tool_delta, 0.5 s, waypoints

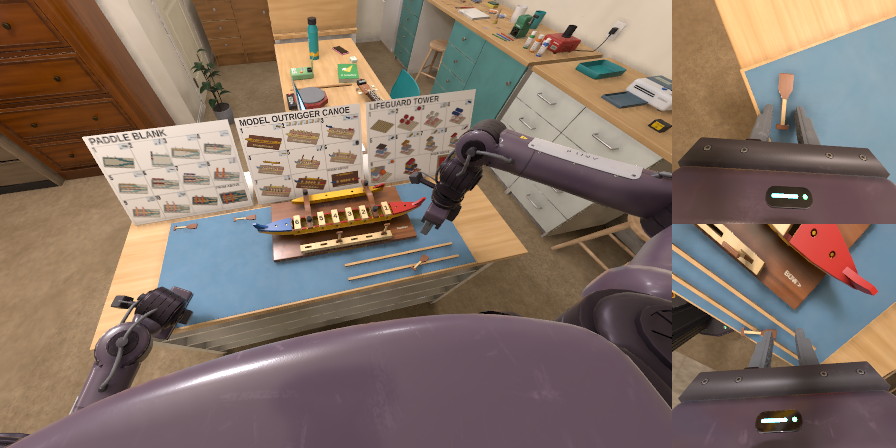R 269 556 354, 0 100 0, 56 0 83, 30. L -443 657 125, -44 89 10, 22 0 97, 30. Base. Camera 683, 0 84 54, 100 0 0

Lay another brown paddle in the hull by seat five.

R500500500 L500500500500500500470 B500500500
